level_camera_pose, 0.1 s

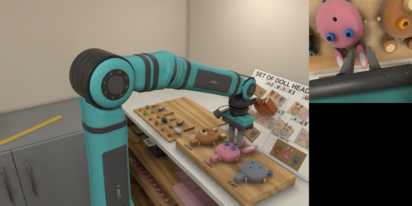R 289 595 936, 0 100 0, -51 0 86, 29. Base. Camera 666, -1 41 91, 100 3 0
R572649484500600500449500586029 B500500500

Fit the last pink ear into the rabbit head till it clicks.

R572645484
